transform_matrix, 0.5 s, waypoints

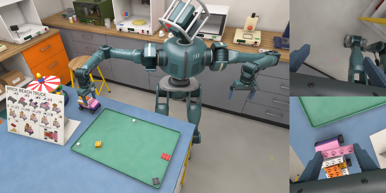R 253 -602 119, 1 0 -100, 89 -46 0, 63. L 249 328 148, 0 1 -100, 0 -100 -1, 110. Base. Camera 1112 -154 906, -75 -8 -66, -6 100 -5
right matrix: 0.456 0.890 0.005 0.253 0.890 -0.456 0.003 -0.602 0.005 0.003 -1.000 0.119; gripper: 0.063
left matrix: 1.000 0.000 0.005 0.249 0.000 -1.000 0.007 0.328 0.005 -0.007 -1.000 0.148; gripper: 0.110
base: 0.000 0.000 0.000

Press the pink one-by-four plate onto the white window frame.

right matrix: 0.369 0.930 0.003 0.210 0.930 -0.369 -0.002 -0.626 0.000 0.003 -1.000 0.122; gripper: 0.051
left matrix: 1.000 0.000 0.004 0.249 0.000 -1.000 0.007 0.328 0.004 -0.007 -1.000 0.148
